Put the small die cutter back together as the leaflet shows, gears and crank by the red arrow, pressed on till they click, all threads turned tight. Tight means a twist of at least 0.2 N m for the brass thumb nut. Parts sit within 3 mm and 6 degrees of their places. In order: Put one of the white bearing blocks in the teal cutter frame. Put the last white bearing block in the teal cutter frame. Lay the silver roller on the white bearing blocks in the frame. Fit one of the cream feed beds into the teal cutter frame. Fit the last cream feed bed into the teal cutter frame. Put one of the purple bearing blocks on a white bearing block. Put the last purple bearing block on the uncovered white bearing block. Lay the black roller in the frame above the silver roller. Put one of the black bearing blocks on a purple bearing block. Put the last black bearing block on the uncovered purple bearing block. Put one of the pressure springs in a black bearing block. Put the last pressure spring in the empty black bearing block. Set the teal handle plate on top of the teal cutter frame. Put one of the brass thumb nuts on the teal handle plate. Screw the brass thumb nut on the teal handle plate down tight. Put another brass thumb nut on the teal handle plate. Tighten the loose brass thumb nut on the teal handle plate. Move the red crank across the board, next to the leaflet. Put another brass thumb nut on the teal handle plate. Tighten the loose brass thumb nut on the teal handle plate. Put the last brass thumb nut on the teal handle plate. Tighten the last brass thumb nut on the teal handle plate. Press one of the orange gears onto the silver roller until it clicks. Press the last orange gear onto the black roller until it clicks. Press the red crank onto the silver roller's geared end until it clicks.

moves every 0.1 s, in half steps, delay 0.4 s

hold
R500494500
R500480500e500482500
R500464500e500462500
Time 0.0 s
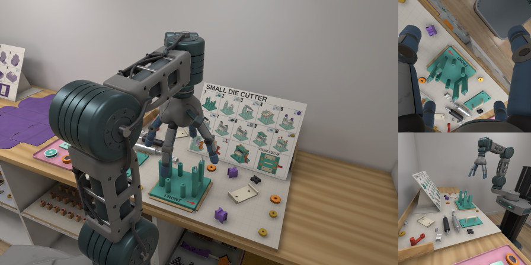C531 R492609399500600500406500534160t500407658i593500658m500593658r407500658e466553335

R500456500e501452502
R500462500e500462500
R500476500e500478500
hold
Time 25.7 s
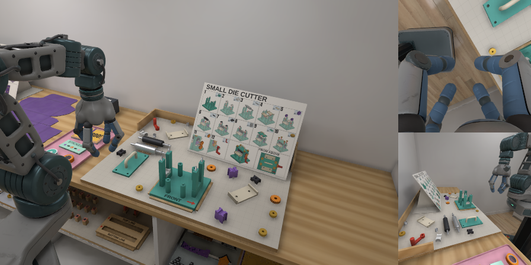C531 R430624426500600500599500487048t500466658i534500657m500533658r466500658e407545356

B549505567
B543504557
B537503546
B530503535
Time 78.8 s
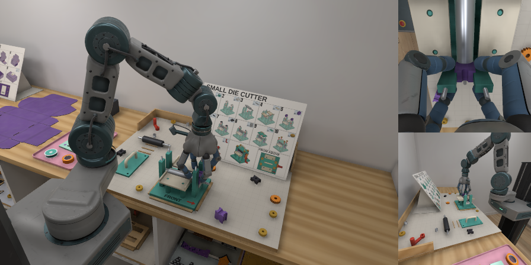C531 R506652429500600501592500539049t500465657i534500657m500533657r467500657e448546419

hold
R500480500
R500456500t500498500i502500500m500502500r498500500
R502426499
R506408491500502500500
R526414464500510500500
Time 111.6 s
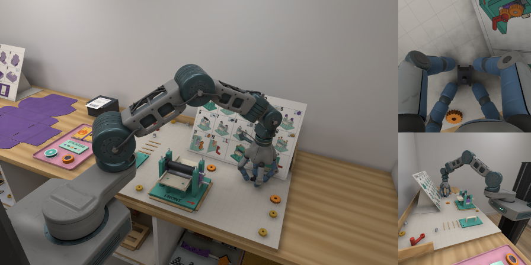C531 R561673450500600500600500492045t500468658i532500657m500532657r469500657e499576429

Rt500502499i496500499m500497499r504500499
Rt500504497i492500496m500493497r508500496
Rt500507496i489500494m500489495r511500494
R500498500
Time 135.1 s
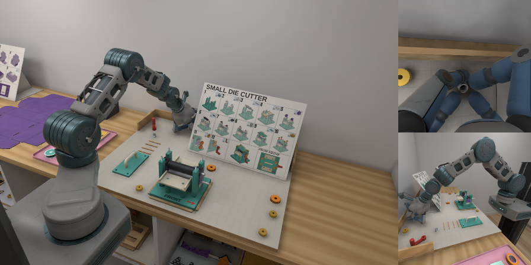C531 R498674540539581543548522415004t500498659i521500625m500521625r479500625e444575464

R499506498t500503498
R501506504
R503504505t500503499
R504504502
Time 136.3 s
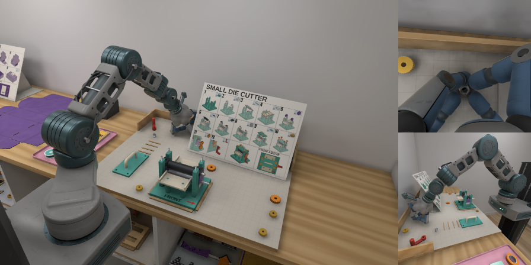C531 R496674537538582543549522415000t500502656i521500625m500521625r479500625e442574463

R503490508t500497502
R502472506
R490464514502498503500t500499500e491488491
R470472524505496511500t500501499e490494493
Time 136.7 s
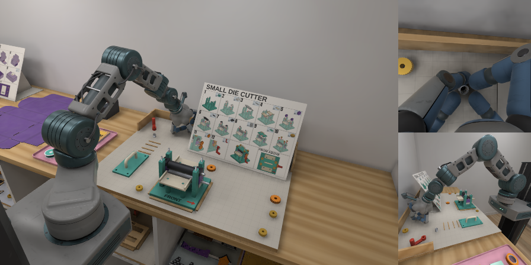C531 R496674538538582542548521415000t500502657i521500625m500521625r479500625e443574463

R448484537507492517500
R433494543511490522500
R428500547510488525500
R428500544510488525500
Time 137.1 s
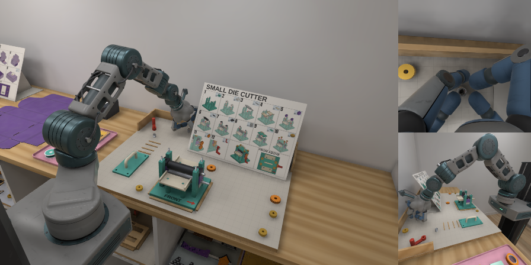C531 R497670539538582543548522415003t500499658i521500625m500521625r479500625e442572462

R442506536508490519500
R466516524507494513500
R486524515
R499528508
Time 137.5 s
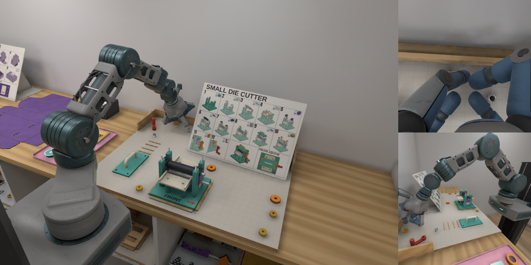C531 R483667548522584550550534420002t500500657i521500625m500521625r479500625e441573462

R502522503
R504512499
R507504490
R511500477
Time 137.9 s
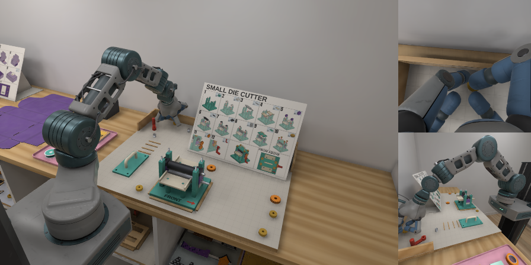C531 R475670554512583554550542424002t500500657i521500625m500521625r479500625e442575465

R515498470
R514500465
R516500464
R516500464
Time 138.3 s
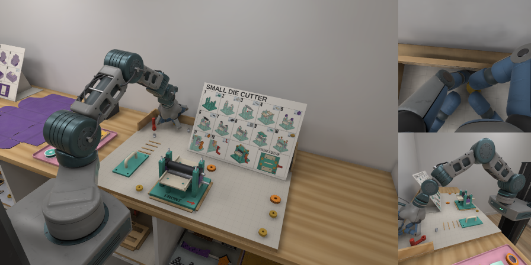C531 R475673554512583555550543424002t500500657i521500625m500521625r479500625e443577466

R518500463
R516500467
R511500477
R506500488
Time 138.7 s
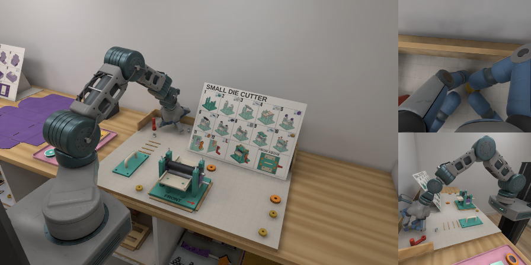C531 R478673547512583555550543425002t500500657i521500625m500521625r479500625e445574462

hold
R500500500
hold
hold
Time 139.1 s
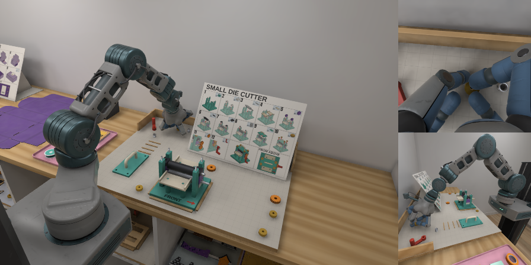C531 R481673541512583555550543425002t500500657i521500625m500521625r479500625e447571459

hold
hold
R498500501
hold
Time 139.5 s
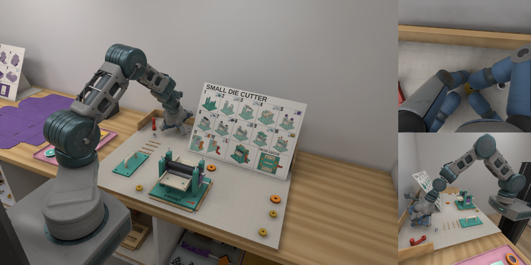C531 R481673540512583555550543424002t500500657i521500625m500521625r479500625e447571459

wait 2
R500484503
R494466502498500501500
R477456489486496500500
R456456470471490501500
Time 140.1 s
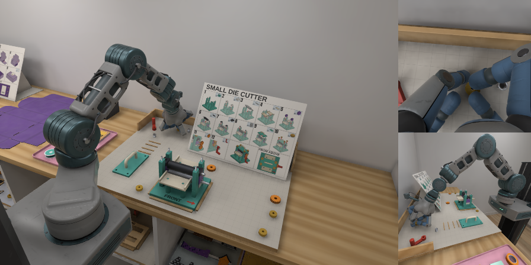C531 R481673540512583555550543424002t500500657i521500625m500521625r479500625e447571459

R436464452458486503500
R424474441447484506500
R421480438445482505500
R427482442446482507500
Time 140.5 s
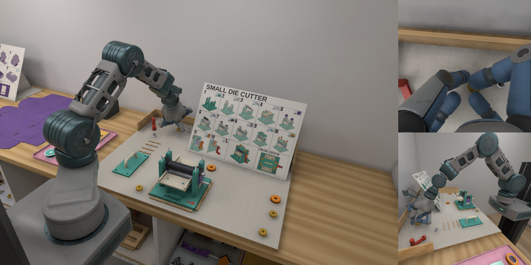C531 R479668540511585552550540423002t500500657i521500625m500521625r479500625e444568457

R442484453457486506500
R460490467470490507500
R478496483483494504500
hold
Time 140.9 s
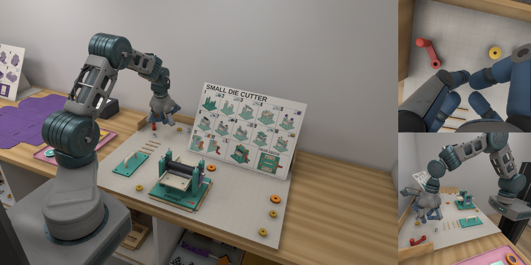C531 R465662528505597522559516421002t500500657i521500625m500521625r479500625e436563456

hold
hold
hold
Rt500499500
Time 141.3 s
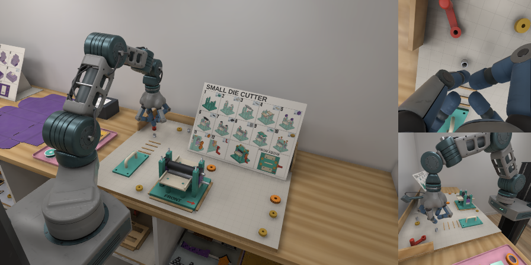C531 R455660520500600501564501424002t500500657i521500625m500521625r479500625e433563459

Rt500486505i510500513m500506511r490500513
Rt500462510i543500530m500528529r457500530
Rt500433507i579500525m500555533r424500527
Rt500429498i587500504m500564521r416500506
Rt500445490i566500485r438500488
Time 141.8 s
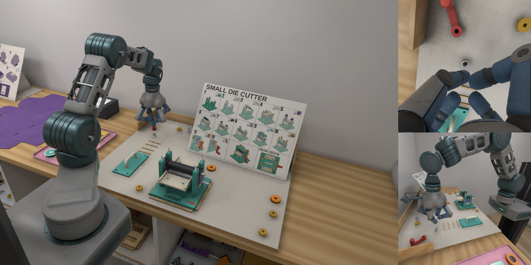C531 R455660520500600500565500424003t500499658i521500625m500521625r479500625e433563459

Rt500471491m500526498r470500486
Rt500488495i514500489r486500490
Rr491500493
R499498498500498500500t500505499i502500498m500495499
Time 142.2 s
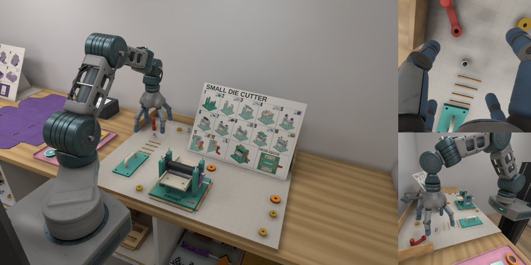C531 R455660520500600500565500424133t500426665i602500653m500577660r400500654e433563459

R499484498500488500500t500512500m500488500
R500468500500476500500t500511500
R501458502500468500500t500511500m500489500r499500499
R500460500500466500500t500511500m500489500
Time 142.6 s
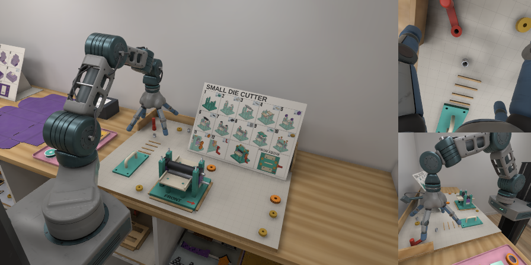C531 R455660520500600500565500424160t500407658i624500638m500594658r378500640e433563459

R500482500500476500500t500511500m500489500
R500506500t500511500m500489500
R501524502500498500500t500511500m500489500
R500526500t500511500m500489500
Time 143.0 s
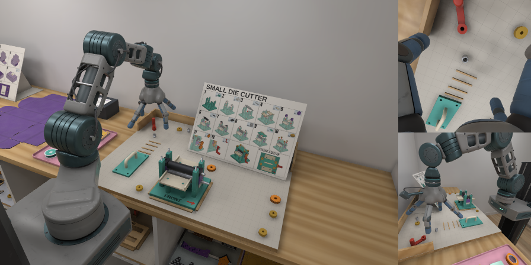C531 R455653520500600500577500437139t500422658i624500638m500580658r376500638e433561457

R499526498t500511500m500489500
R500526500t500511500m500489500
R500526500t500512500m500489500
R502526499t500512500m500488500
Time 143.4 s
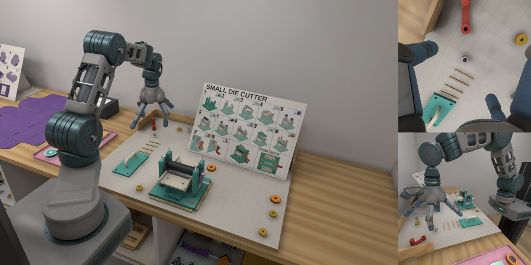C531 R455655520500600500582500443111t500436658i624500638m500566658r376500638e433561457

R502524499t500513500m500488500
R500522500t500513499m500487499
R500514500t500513499m500487499
Rt500513500m500487500
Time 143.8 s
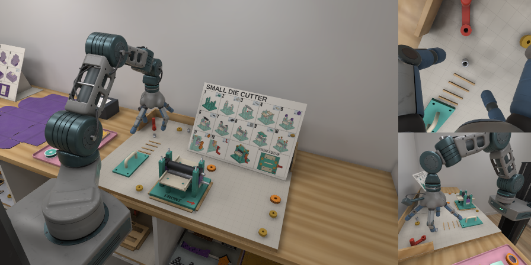C531 R455660520500600500582500443084t500451658i624500638m500554658r376500638e433563459

Rt500512500m500488500
Rt500505500m500488500
Rt500505500m500489500
Rt500508497i498500502m500489496r501500501
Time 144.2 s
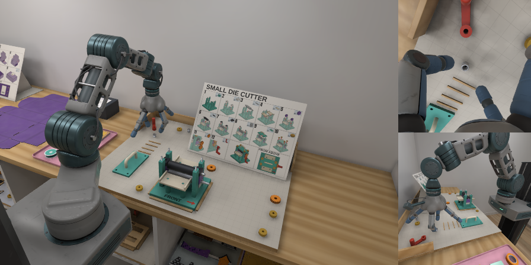C531 R455664520500600500582500443057t500465657i624500638m500541658r376500638e434564460

Rt500503500i501500500m500496500r501500500
Rt500507497i498500502m500488495r501500501
R500510500t500498502i501500499m500501502r499500499
R500526497t500503499i499500501m500495498r501500501e497514507
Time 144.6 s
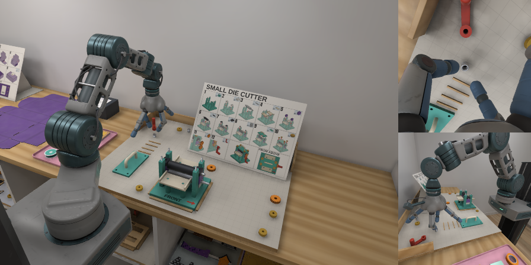C531 R455664520500600500582500443030t500476657i624500638m500525658r376500638e434564460

R500536497t500496502i501500499m500505503r500500499
R502532499
R502526499m500504502r499500499
R502524499
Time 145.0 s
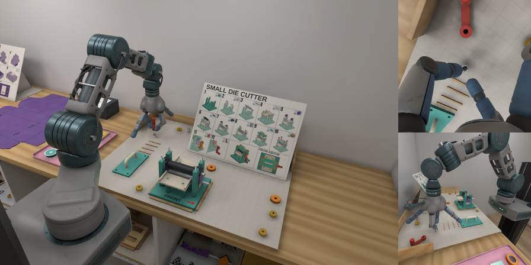C531 R455665520500600500582500443018t500481656i623500639m500518656r376500638e434564460

R500516500r500500501
R500508500r500500501
hold
hold
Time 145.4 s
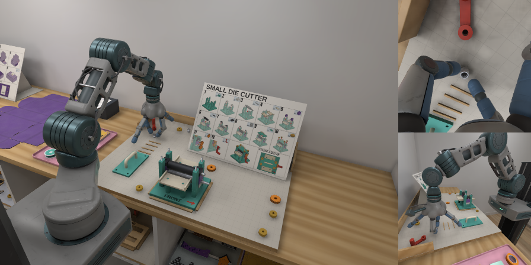C531 R456672519500600500582500443024t500478658i624500639m500521657r376500638e434568462

Rt500505500m500495500
hold
Rt500505500m500495500
Rt500506500m500494500
Rt500502499m500497499
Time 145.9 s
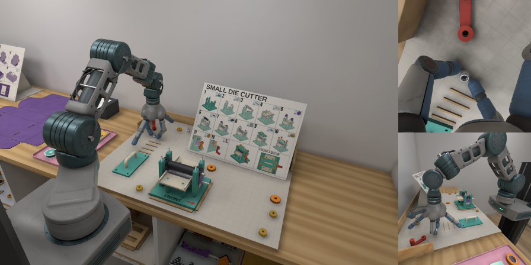C531 R456673520500600500582500443024t500478658i624500638m500522658r376500638e434569463

Rt500504497i498500501m500493496r502500501
Rt500505496i494500505m500490494r506500505
Ri493500506m500491495r507500506
R500494500t500506498i493500505m500492496r507500505
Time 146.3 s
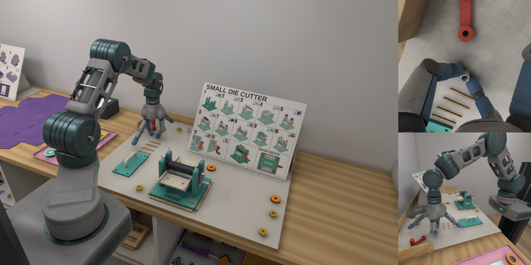C531 R456673520500600500582500443014t500484658i624500638m500517658r376500638e434569463

R500486500i493500505r507500505
R500476500i493500505r507500505
R500464500i493500505r507500505
R500460500i493500505r507500505
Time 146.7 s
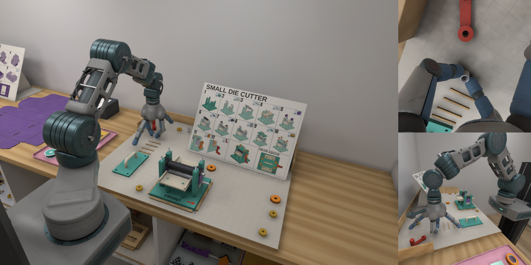C531 R456673520500600500582500443011t500485657i619500642m500515657r381500642e434569463

R500464500i493500504r507500504
R500476500i493500504r507500504
R502488499i493500504r507500504
Ri493500504r507500504
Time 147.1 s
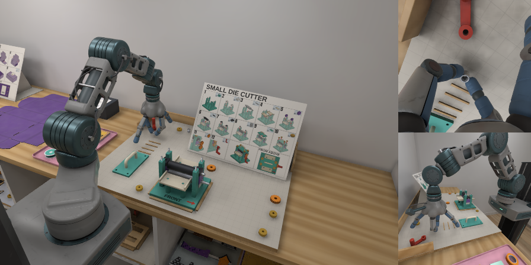C531 R456669520500600500582500443011t500485657i611500648m500515657r389500648e434566461

hold
hold
R500482490500498500500
R501458477500496500500
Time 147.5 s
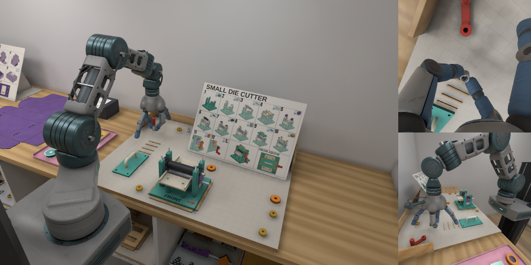C531 R455663519500600500582500443011t500485657i603500653m500515657r397500653e433564460

R504430460500494500500
R504412448498494501500
R507408431498492501500
R508414415497492500500
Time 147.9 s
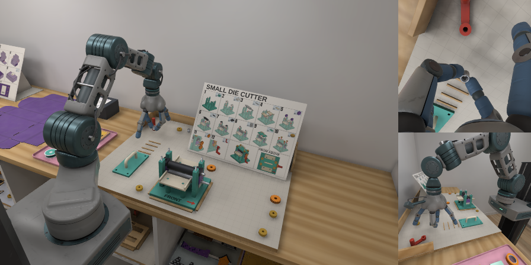C531 R456662519500600500582500443011t500485657i598500656m500515657r402500656e433563459

R510432400497492500500
R510454390498492501500
R511476381498490501500
R513490377497492500500
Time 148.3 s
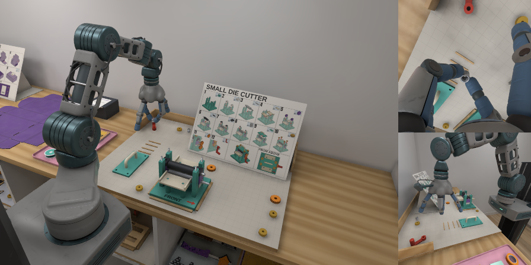C531 R457646508500600501585501447011t500485657i598500656m500515657r402500656e430554447

R519498378497492500500
R527500380497492500500
R542500384497492502500
R554500390497492502500e484500474
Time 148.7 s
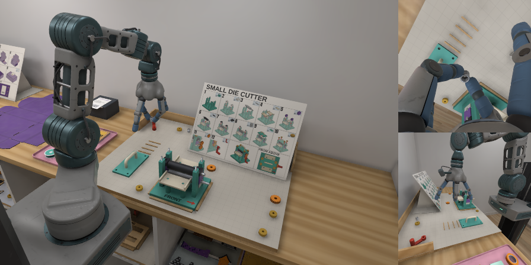C531 R459635486500600501588501453011t500485657i598500656m500515657r402500656e424545428

R562500397496492501500
R559504407497494500500
R543522433497496500500
R526538461
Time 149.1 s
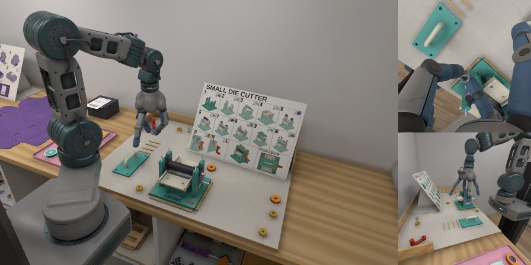C531 R464635462500600501591500458011t500485657i598500656m500515657r402500656e417543413

R510540486
R502530496
R502516499
hold
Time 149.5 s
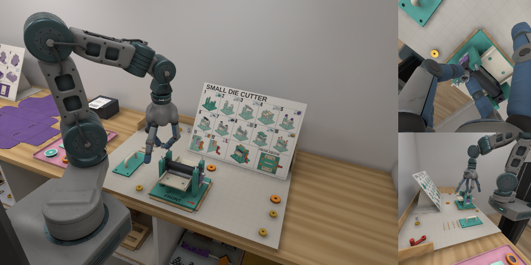C531 R475637443500600501593501462011t500485657i598500656m500515657r402500656e417544412

hold
hold
R500504500
R500508500501500502500
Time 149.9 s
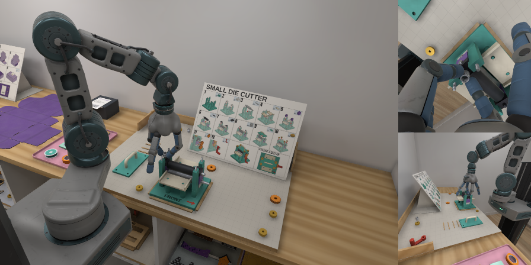C531 R477643441500600499593500462011t500485657i598500656m500515657r402500656e420543414

R502510499
R502510499
hold
hold
R500500500
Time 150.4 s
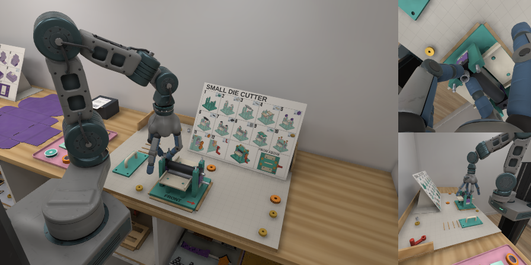C531 R477644441499600500593500462011t500485657i598500656m500515657r402500656e421543414

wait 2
R500504500
R500508500t500504498m500494498
Rt500501499m500498499
Rt500499500m500501500
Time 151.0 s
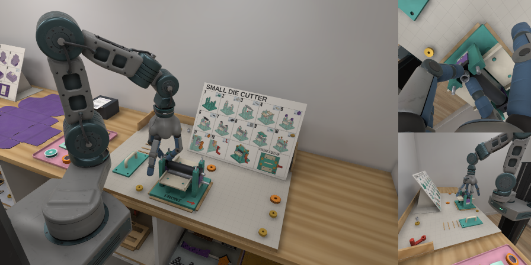C531 R477645441499600500593501462011t500485657i598500656m500515657r402500656e422543414

Rt500497500m500504500
R500502500t500495500m500506500
Rt500494500i513500493m500508501r487500493
Ri515500491m500508501r485500491
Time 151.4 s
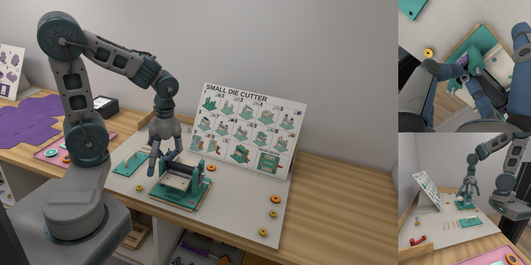C531 R477646441499600500593501462012t500484657i598500656m500515657r402500656e422543415

Rt500498500i515500491m500508501r485500491
Ri511500492m500507502r490500492
Ri510500492r490500492
Ri507500494r493500494
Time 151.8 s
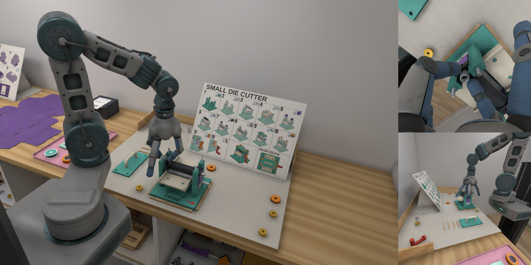C531 R477646441499600500593501462022t500478657i604500653m500519656r396500653e422543415

Ri506500495r494500495
Ri504500496m500504502r496500496
Ri503500497r497500497
R500490500
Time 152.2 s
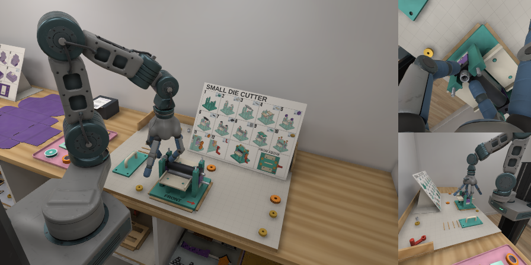C531 R477646441499600500593501462027t500477657i619500643m500523657r382500643e422543415

R500470500
R498448514500494500500t500502499m500498499
R494428536500486500500t500505498i499500501m500490496r501500501
R488432570500474500500t500502499i500500499m500494498r500500499
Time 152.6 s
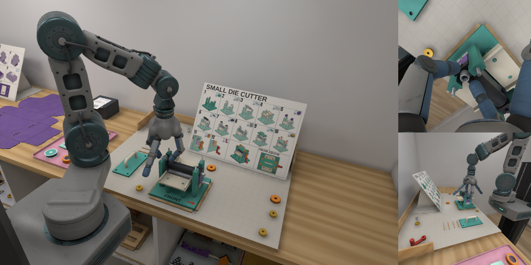C531 R477646441499600500593501462028t500477657i623500639m500524657r377500639e422543415

R482452602500466500500t500504498i498500502m500491496r502500502
R477476622500460500500t500507497i494500505m500488495r506500505
R478492631500458500500i493500506r507500506
R482500633500456500500t500494503i502500498m500507504r498500498e540510570
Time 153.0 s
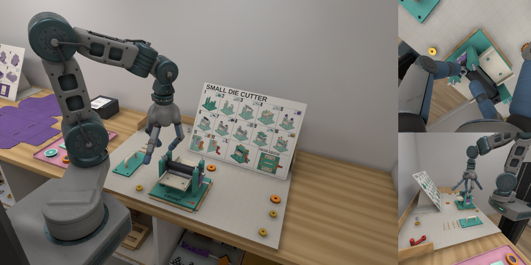C531 R476634446500600500595500468022t500480656i623500639m500522656r377500639e418544413

R489502633500456500500t500492504m500511505
R495502634502458499500
R504500633502458499500
R509506633502456499500
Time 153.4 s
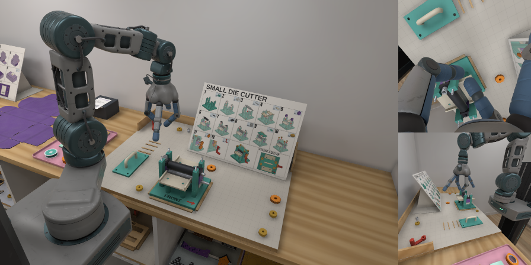C531 R472629471500600499600500496005t500487653i618500643m500511652r382500643e424543419

R509514633502456499500i501500499
R510530628502456499500
R509550619502454499500
R507574606502452499500
